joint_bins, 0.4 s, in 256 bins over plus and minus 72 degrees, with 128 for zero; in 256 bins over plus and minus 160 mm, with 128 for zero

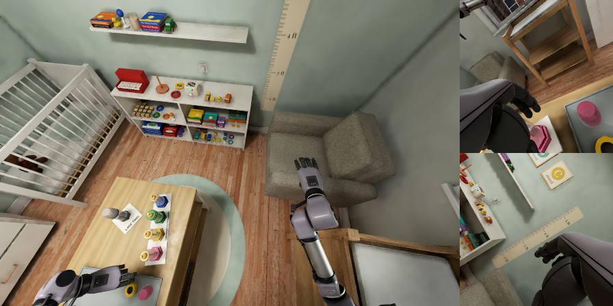R joints -25 12 128 -25 -43 16, 411 -369 1164, 42 -38 -82, 89 2 45, 96, tips 15 -12 123, 26 105 124, 5 106 125, -16 106 122, -40 102 103. L joints -37 60 94 100 -62 -113, 165 475 950, 1 0 -100, 7 100 0, 67, tips 15 -6 125, 24 -88 126, 5 -88 126, -11 -40 66, -27 -38 59. Torso joints 784. Base. Camera 225 -12 1800, 48 -9 -87, -19 -98 0

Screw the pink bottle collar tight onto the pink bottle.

129 128 128 128 128 127 255 128 128 128 128 128 128 128 128 128 128 128 128 128 128 128 129 128 128 127 127 128 178 128 128 128 128 128 128 128 128 128 128 128 128 128 128 128 128 63 119 141
